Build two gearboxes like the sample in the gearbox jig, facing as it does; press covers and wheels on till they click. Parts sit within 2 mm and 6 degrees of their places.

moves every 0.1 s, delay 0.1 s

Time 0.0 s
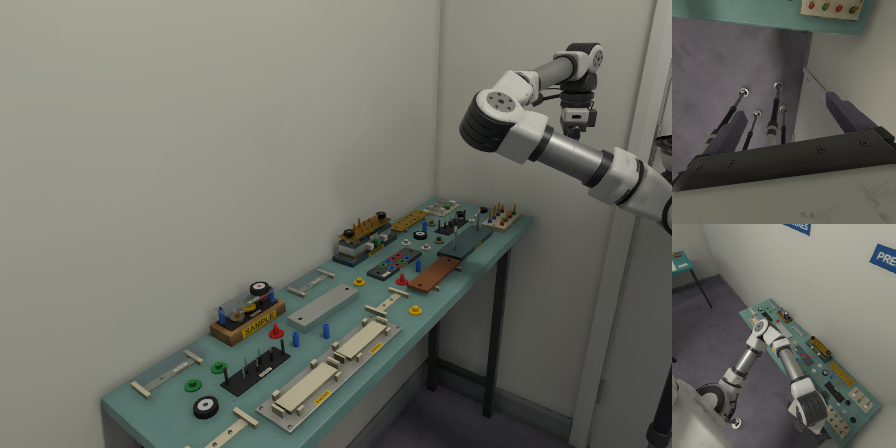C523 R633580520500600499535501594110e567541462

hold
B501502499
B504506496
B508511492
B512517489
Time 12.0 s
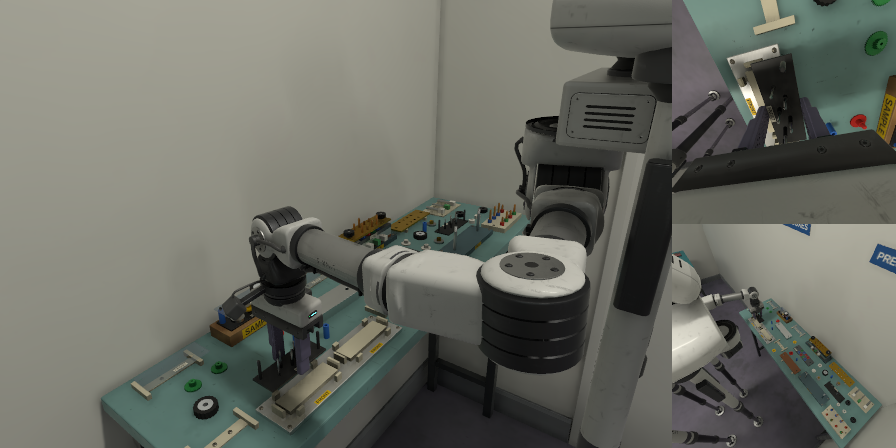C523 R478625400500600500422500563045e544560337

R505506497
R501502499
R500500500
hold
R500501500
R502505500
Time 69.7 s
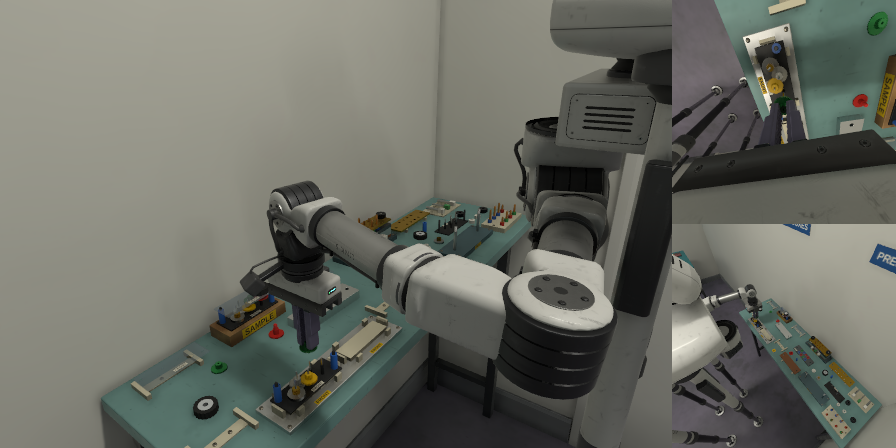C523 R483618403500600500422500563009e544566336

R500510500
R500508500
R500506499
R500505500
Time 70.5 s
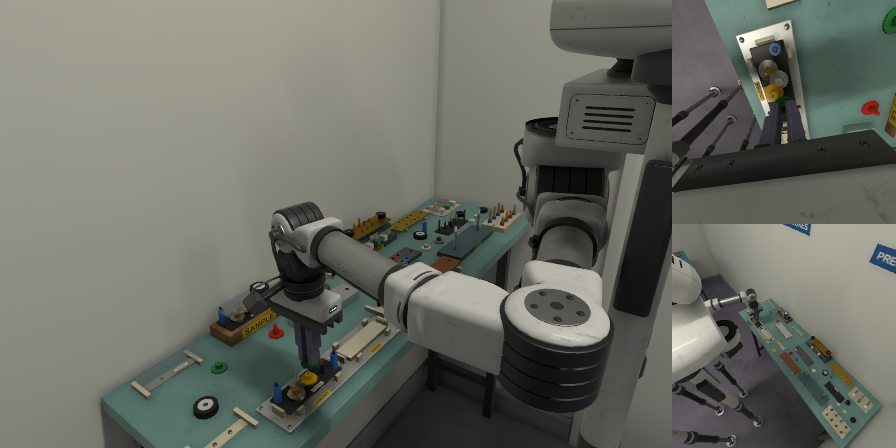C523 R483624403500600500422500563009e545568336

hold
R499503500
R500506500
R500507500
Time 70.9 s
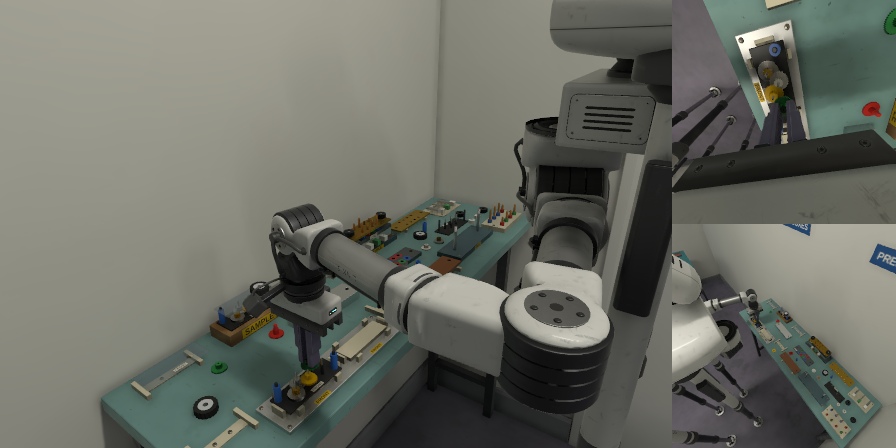C523 R483625403500600500422500563009e545569336

R500506500500500500510
R500504500500500500509
hold
hold
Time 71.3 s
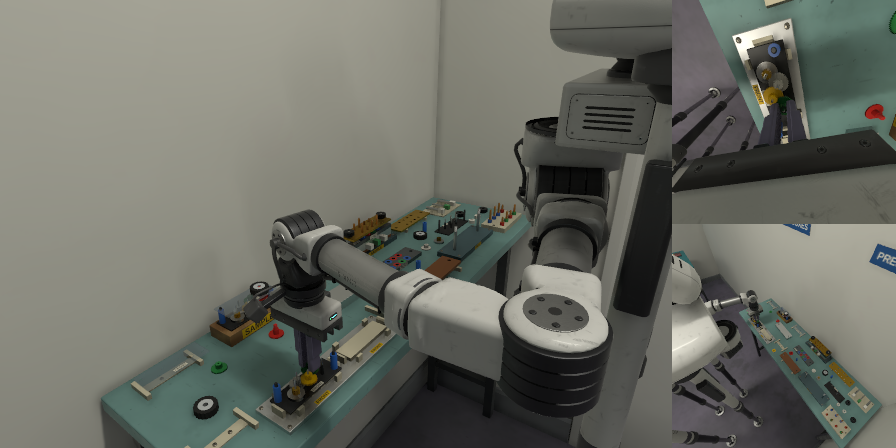C523 R483627403500600500422500563019e545570336

hold
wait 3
R500492500
R499486503
R492484515
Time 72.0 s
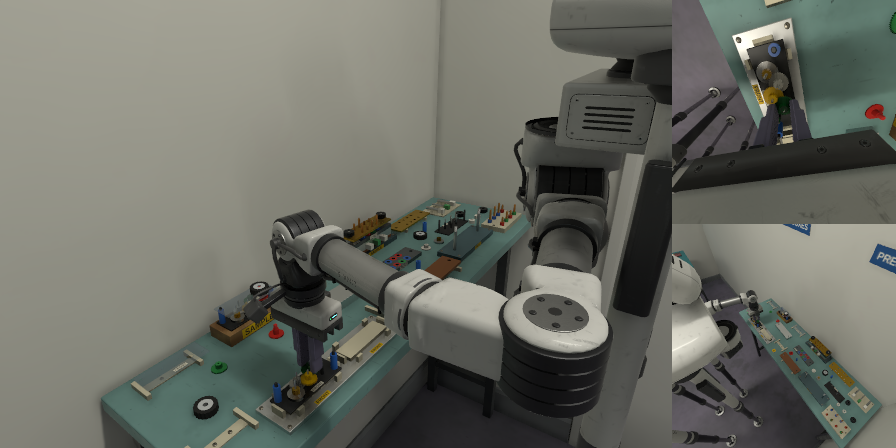C523 R483625403500600500422500563018e544568337

R483487530500500500506
R477493542e456498527
R474498548e453501533
R473500550e455501535
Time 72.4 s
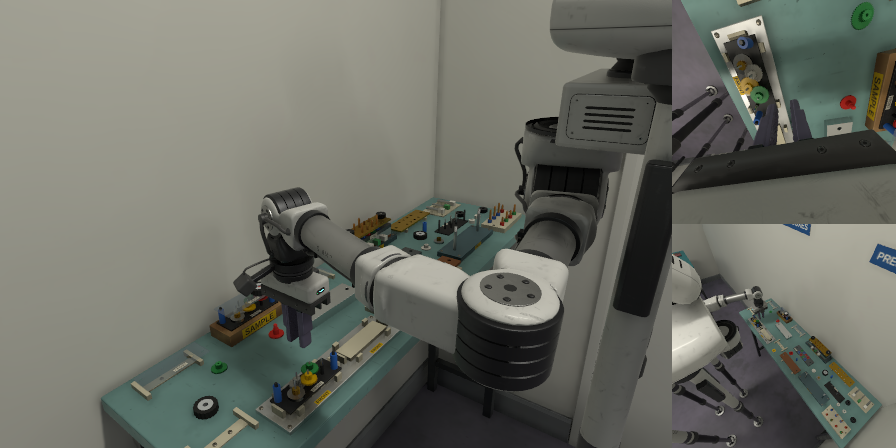C523 R476621416500600500422500563024e528567346

R473502550
R476508545
R480512537
R488517521
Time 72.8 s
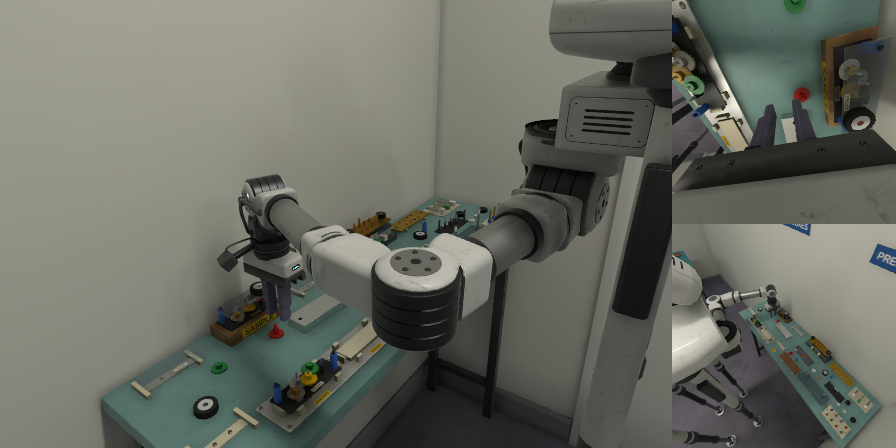C523 R465623436501600500422501563024e513567361

R495517508
R499511500
hold
hold
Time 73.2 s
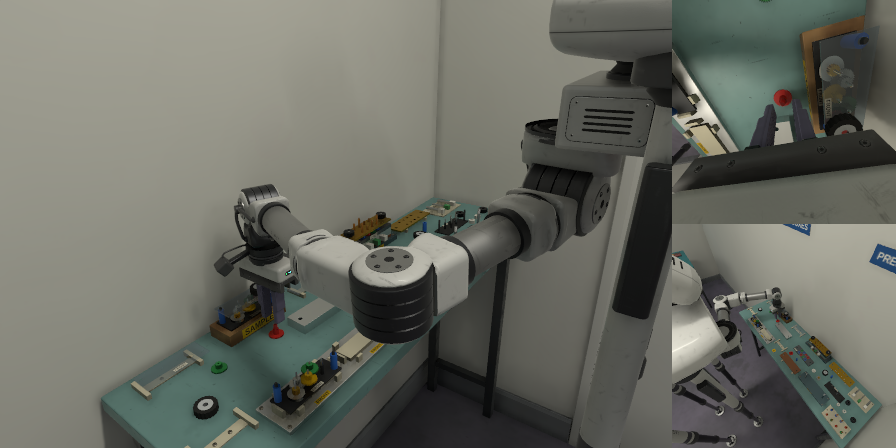C523 R463628439500600500422500563024e512569363

hold
R501504500
R502509500
R502513500
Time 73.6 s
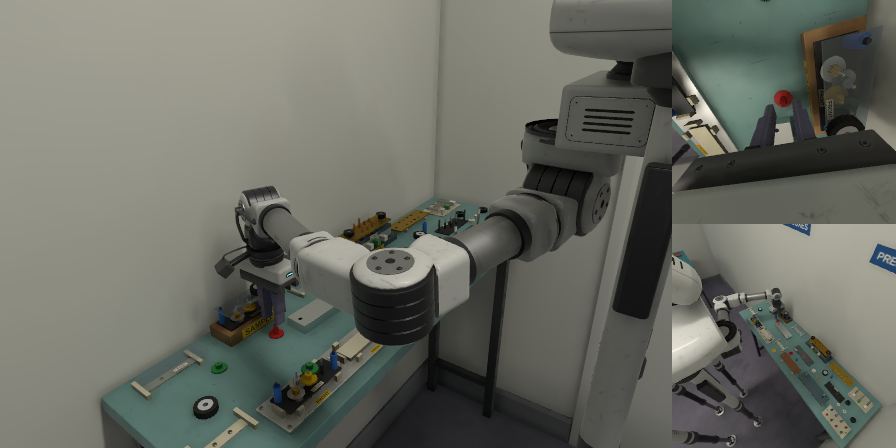C523 R463630439500600500422500563024e512570363

R501513500
R500512500
R500511500
R500507500
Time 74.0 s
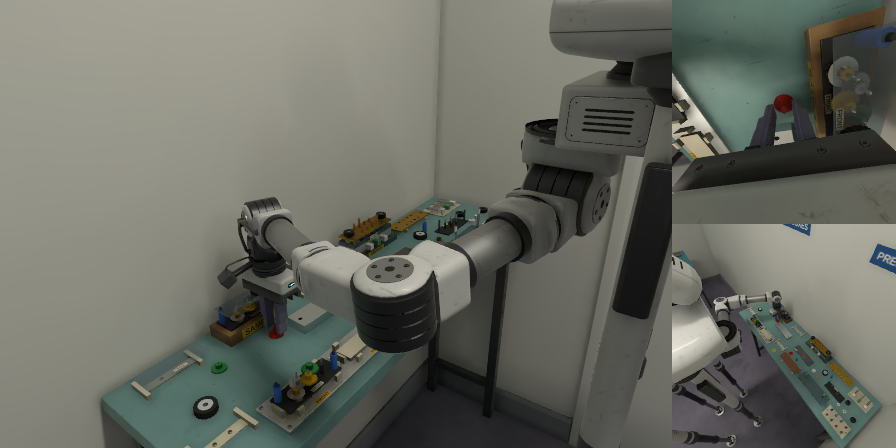C523 R464635439500600500422500563024e512573363

hold
hold
R500500500500500500476
hold
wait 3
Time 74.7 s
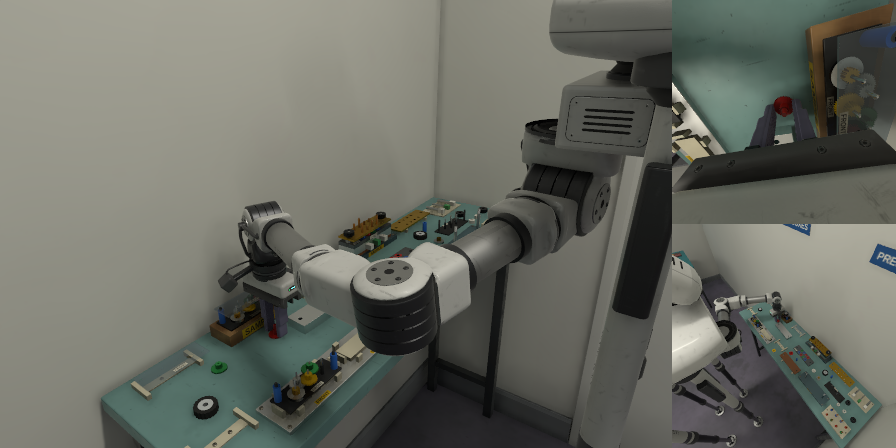C523 R464636439500600500422500563012e512573363

hold
hold
hold
R500493500
R500484499
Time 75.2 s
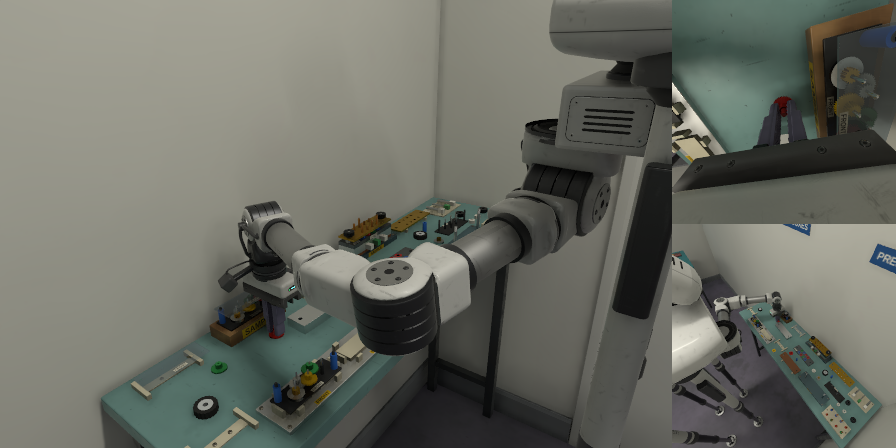C523 R464635439500600500422500563011e512572363

R502473496e502489496
R506466492e506487491
R513462483
R519463474
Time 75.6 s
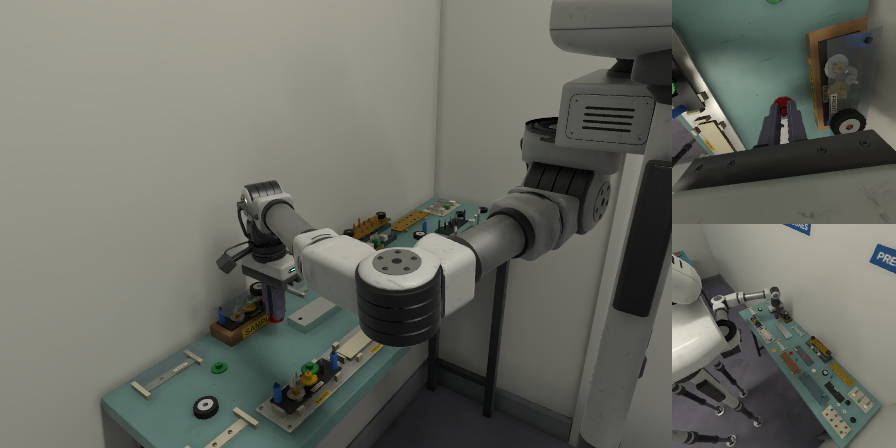C523 R466621435500600500422500563011e515567359

R524470466
R527478460
R529486457
R530491457
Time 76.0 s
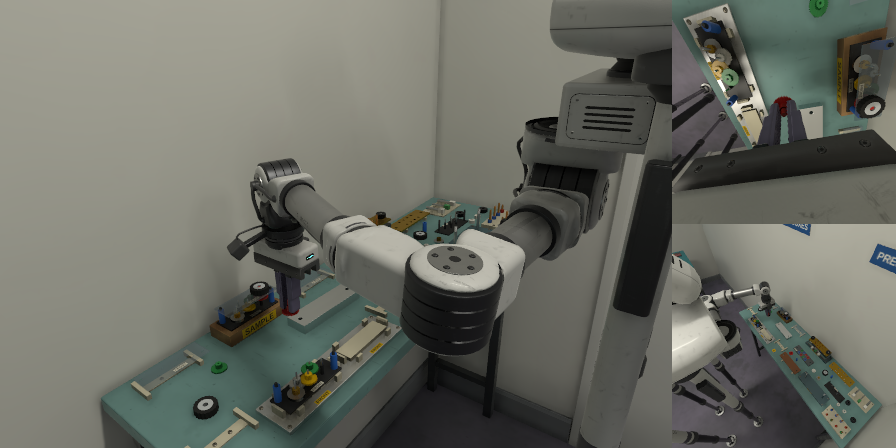C523 R477611420500600500422499563011e529562346

R528497460
R524501465e538504478
R516505476e526508487
R509507487
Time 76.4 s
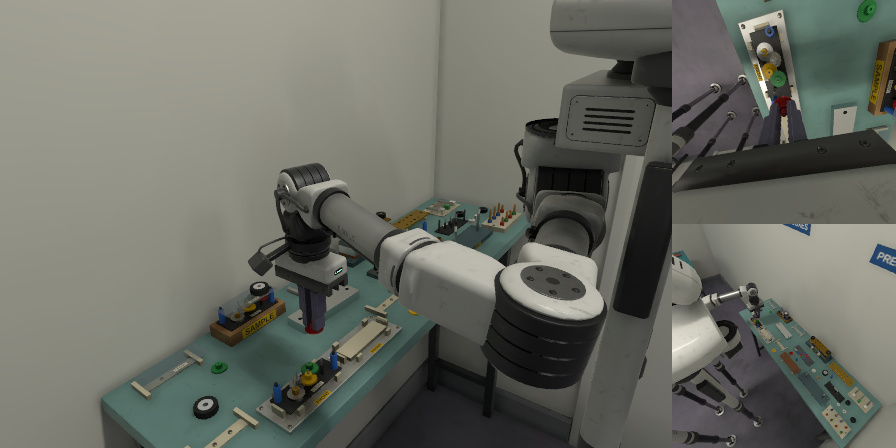C523 R487611405500600501422500563011e545564336

R503506495
hold
R500500500
hold
R500500500
R500504500
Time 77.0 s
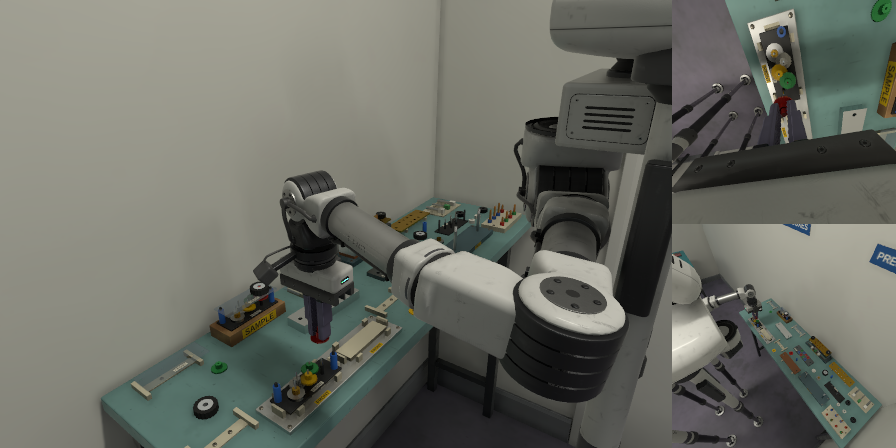C523 R488613404500600500422500563011e546565336

R500508500
R500513500
R500515500
R500515500
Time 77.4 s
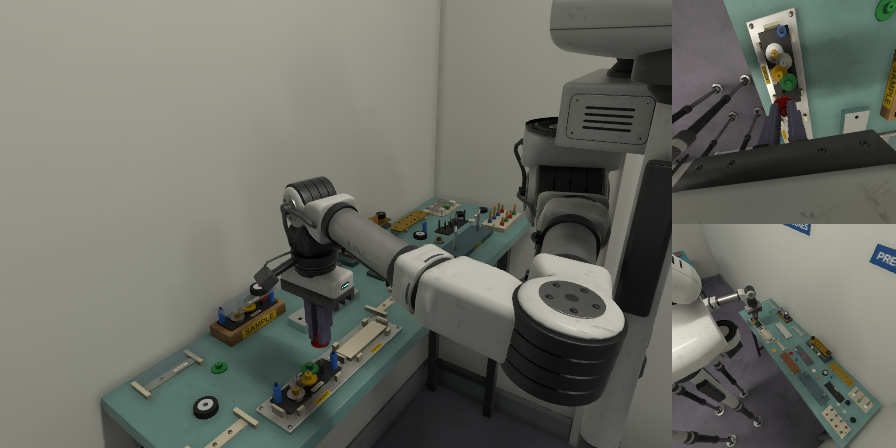C523 R488617404500600500422500563011e546567336

R500513500
R500510500
R500508500
R500506500
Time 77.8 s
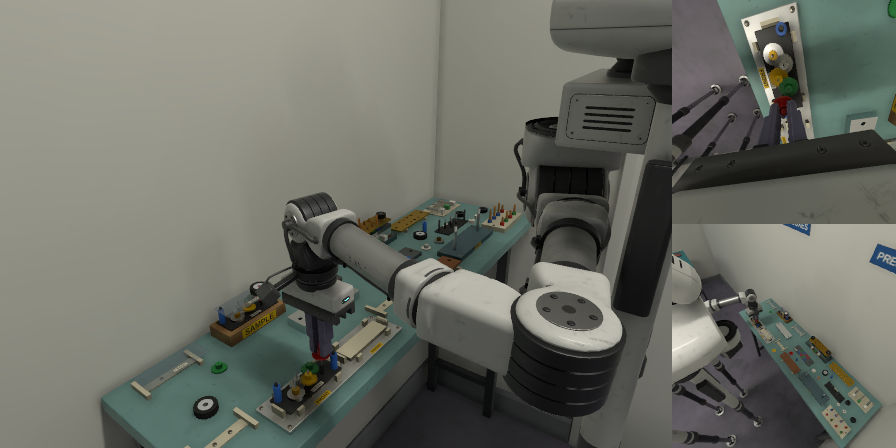C523 R488622404500600500422500563011e547569336

R500505500
R500504500
R500504500
hold
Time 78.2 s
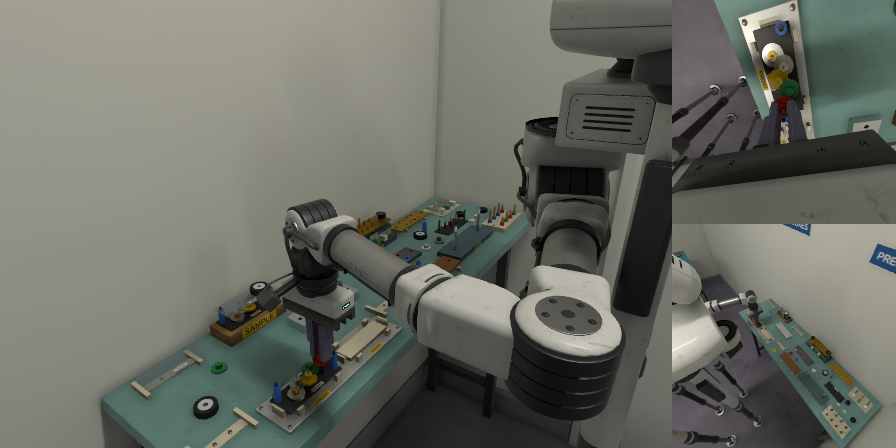C523 R488624404500600500422500563011e547570336

hold
hold
R500503500
R500506500500500500510
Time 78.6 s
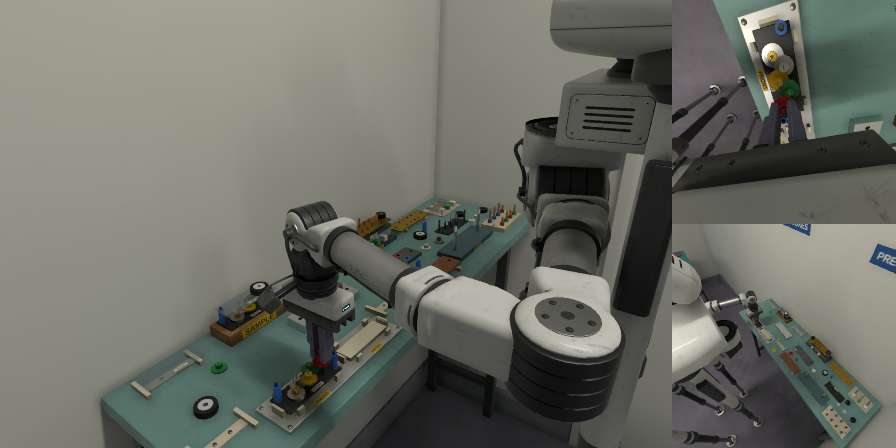C523 R488624404500600500422500563011e547570336

R500505500500500500508
hold
hold
hold
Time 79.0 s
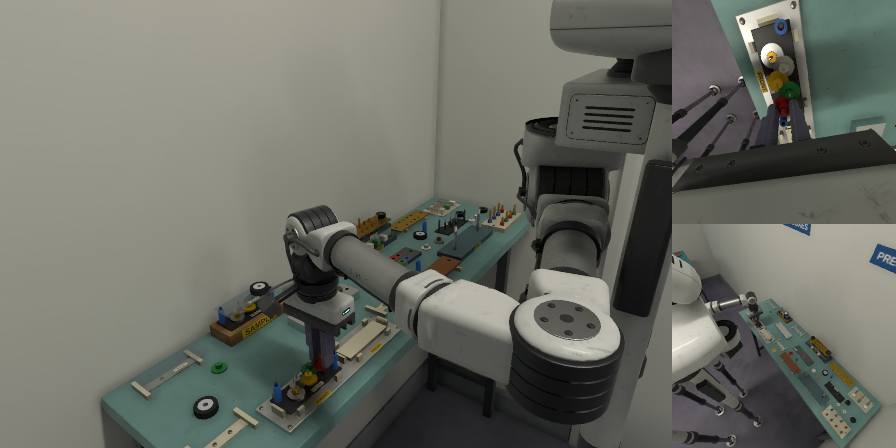C523 R488626404500600500422500563019e547571336

hold
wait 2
R500493500
R500484500
R499472500
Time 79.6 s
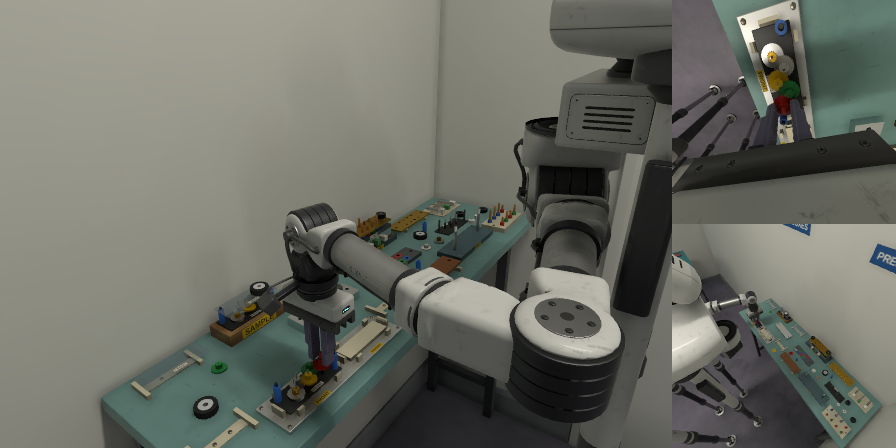C523 R488623404500600500422500563019e547569336

R495465501
R477472503
R457487506500500500540
R445497508500500500540e460497523
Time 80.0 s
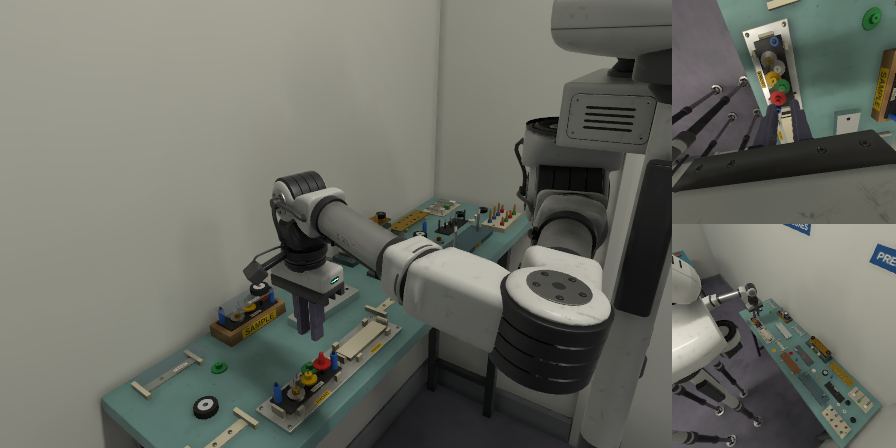C523 R479612405500600500422500563019e539563339

R443500508500500500540e461499525
R444500508500500501540e463498526
R444501508500500501540e464497529
R444504508500500501534e465499531
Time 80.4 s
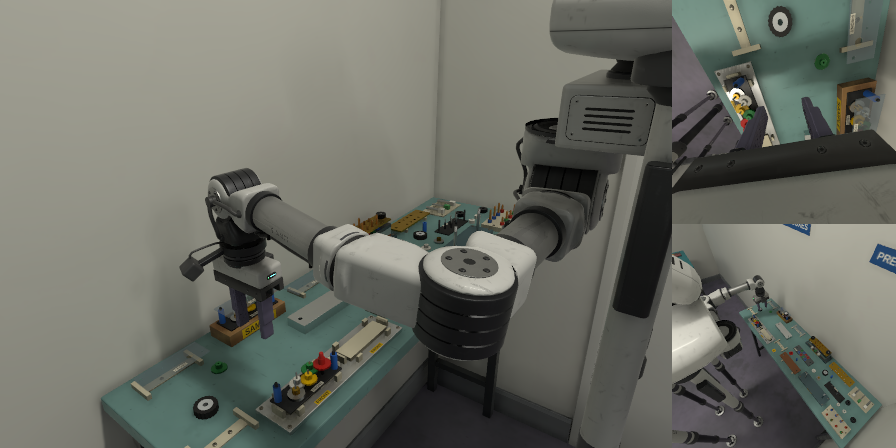C523 R455612409501600500422500563063e523562350

R444507507e465501535
R445512507
R448517507
R457525506
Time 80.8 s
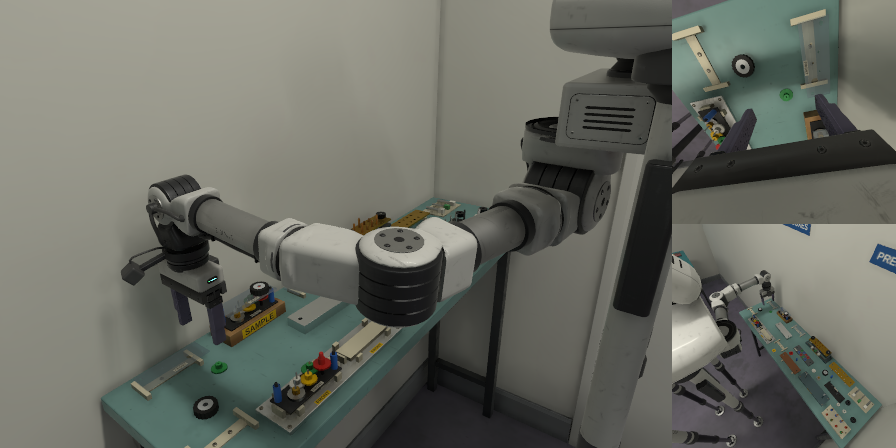C523 R433616412501600501422500563083e510563365

R467530504
R481527502
R491521500
R497512499
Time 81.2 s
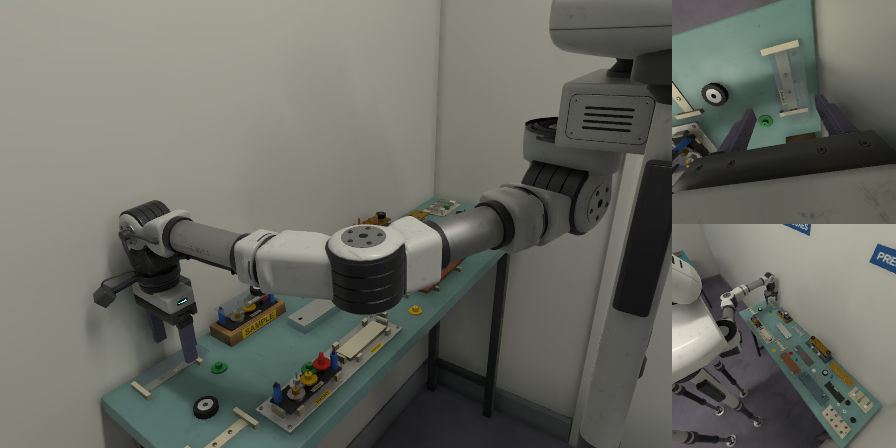C523 R423627413500600500422500563083e505567374

hold
hold
hold
R501504499
R501508499
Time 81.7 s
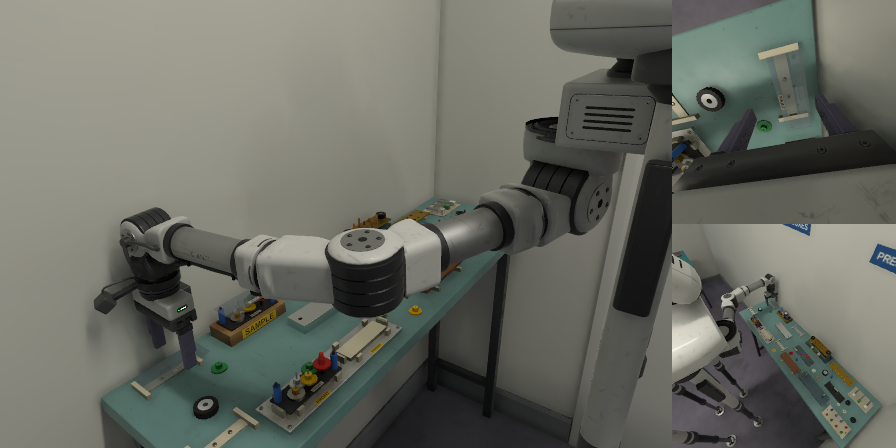C523 R423628413499600500422499563083e505568373

R501513499
R500514499
R500513499
R500511500
